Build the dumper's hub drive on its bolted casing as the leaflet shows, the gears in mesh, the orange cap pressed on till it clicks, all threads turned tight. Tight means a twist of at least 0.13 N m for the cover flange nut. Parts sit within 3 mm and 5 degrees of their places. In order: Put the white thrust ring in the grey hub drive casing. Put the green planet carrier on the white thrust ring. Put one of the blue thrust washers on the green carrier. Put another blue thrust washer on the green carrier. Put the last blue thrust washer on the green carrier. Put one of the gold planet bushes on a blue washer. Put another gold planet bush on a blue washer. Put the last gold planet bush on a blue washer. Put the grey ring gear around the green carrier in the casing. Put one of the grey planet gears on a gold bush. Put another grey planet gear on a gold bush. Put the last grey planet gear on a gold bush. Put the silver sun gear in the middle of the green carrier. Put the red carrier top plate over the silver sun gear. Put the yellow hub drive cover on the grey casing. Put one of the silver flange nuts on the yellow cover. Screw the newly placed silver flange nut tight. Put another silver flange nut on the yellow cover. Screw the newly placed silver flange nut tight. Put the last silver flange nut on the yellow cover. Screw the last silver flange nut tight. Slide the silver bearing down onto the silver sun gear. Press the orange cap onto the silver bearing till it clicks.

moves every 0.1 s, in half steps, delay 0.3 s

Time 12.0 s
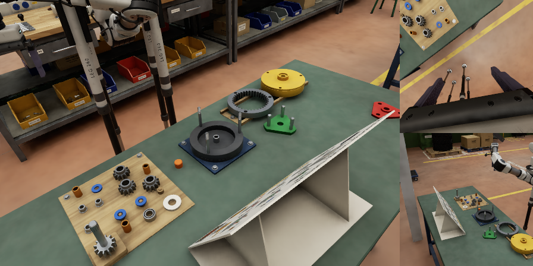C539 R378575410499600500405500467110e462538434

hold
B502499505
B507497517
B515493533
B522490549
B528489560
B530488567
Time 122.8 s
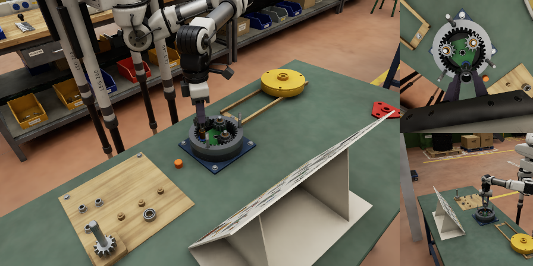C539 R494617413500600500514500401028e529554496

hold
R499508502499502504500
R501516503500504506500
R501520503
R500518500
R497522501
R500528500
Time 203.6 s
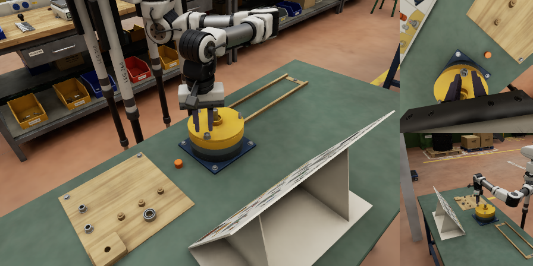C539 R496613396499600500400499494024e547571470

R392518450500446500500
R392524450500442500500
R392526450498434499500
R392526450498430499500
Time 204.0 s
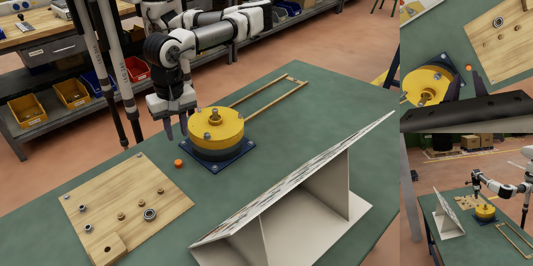C539 R477613387499600500411499454028e539562455

R394524451498430499500
R394526451497432501500
R394526451497436501500
R393528453500444500500
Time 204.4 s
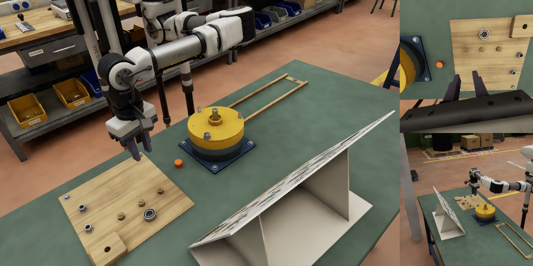C539 R454618376500600500442500418028e524561437

R395530454500448500500
R399538455498446499500
R409542458497444501500
R435544468497450501500
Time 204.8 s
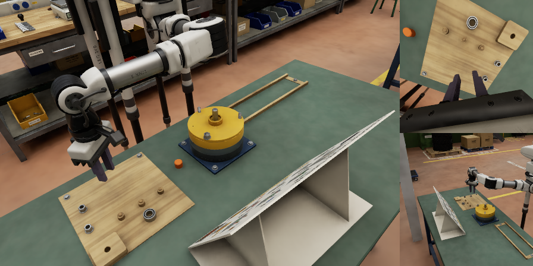C539 R432623366500600501482501402028e504562424

R464538482498460499500
R488524492500476500500
R497508497
hold
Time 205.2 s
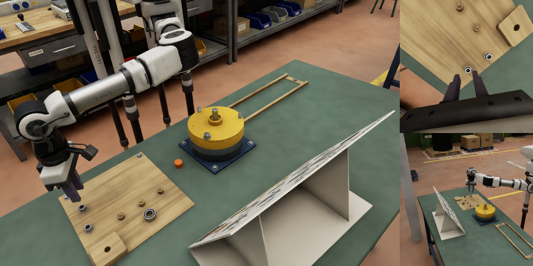C539 R416632358500600500520500402028e485567416

hold
hold
hold
hold
R500516500
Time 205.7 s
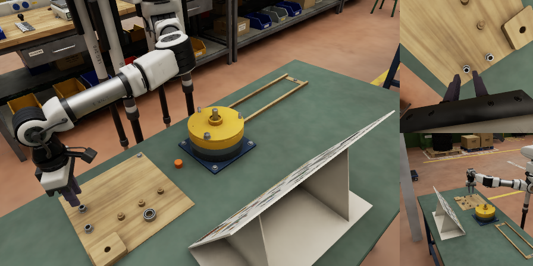C539 R415634357500600500526500404028e482569415

R500532500498500499500
R500544500
R500542500
R500534500
R500524500
R500512500
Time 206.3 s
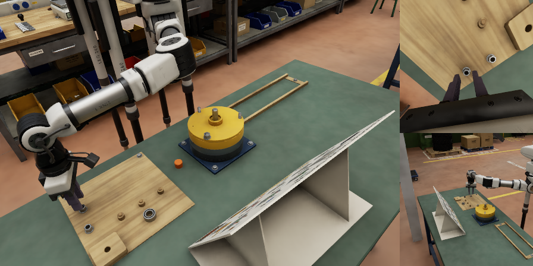C539 R415640357500600500526500404028e482572415

hold
R500500500
R500500500500500500479
hold
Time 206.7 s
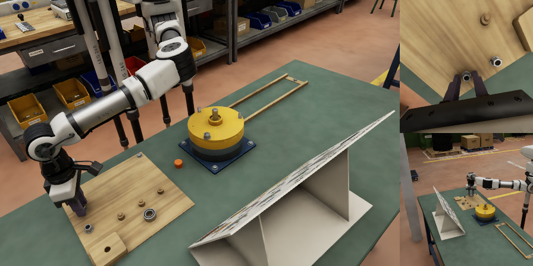C539 R415644357500600500526500404028e482574414

hold
hold
hold
hold
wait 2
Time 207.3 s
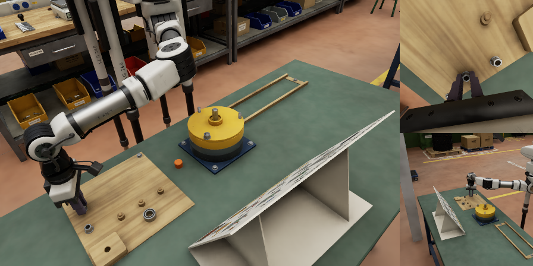C539 R415644357500600500526500404017e482574414

R504476501499492502500
R513454506499480502500
R539438521500460500500
R568438537500444500500
R590444548500442500500
R599454553502446501500
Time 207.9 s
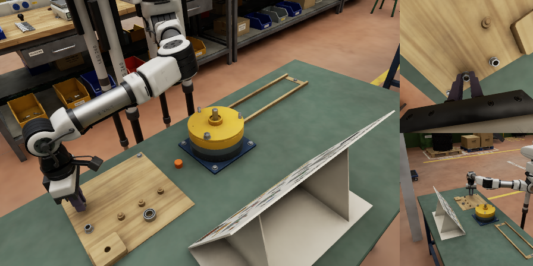C539 R416638358500600499536499407016e487569416

R604462557502446501500
R606464557500442500500
R606468557500436500500
R606468557502432501500
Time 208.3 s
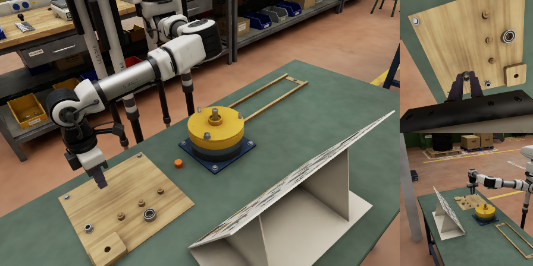C539 R432629367500600499566499425016e502562423

R606468557502428501500
R607468558500424500500
R606468557500424500500e568472595
R606468557502424501500e566494595
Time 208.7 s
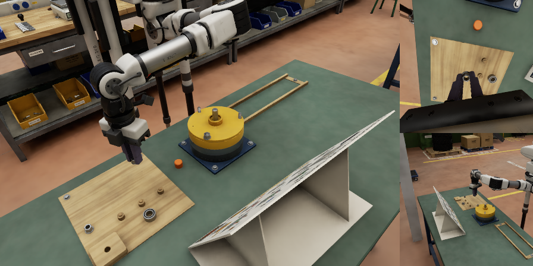C539 R457621381500600500595500467016e526553442

R606468555502424501500e558494599
R606468555500426500500e549488602
R605468559500430500500e547504603
R606470557500432500500e540508603
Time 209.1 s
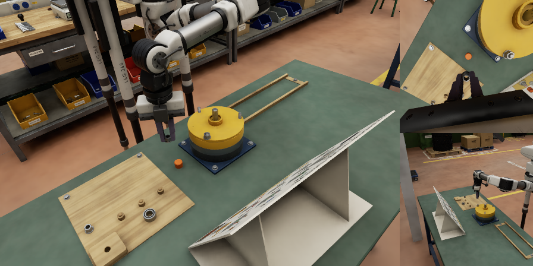C539 R476615391500600500599500515016e536549457

R607474558502438501500e528498603
R606476557503444499500e517488602
R604486557501442498500
R597500552500440500500
